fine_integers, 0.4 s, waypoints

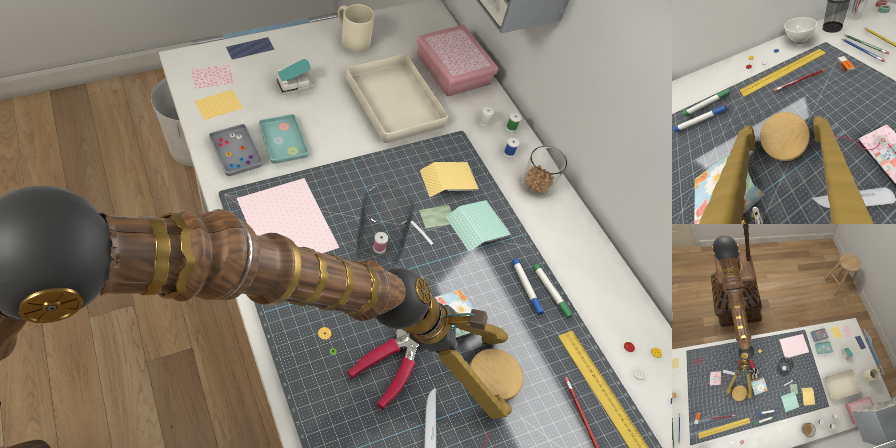R 1179 -79 36, 60 -30 -74, -44 -90 0, 120. Camera 685 -383 1167, 24 52 -82, 94 -34 5
117941,-7926,3638,27169,-6298,10470,11970

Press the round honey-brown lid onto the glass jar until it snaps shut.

117937,-7929,3650,27172,-6301,10469,8470
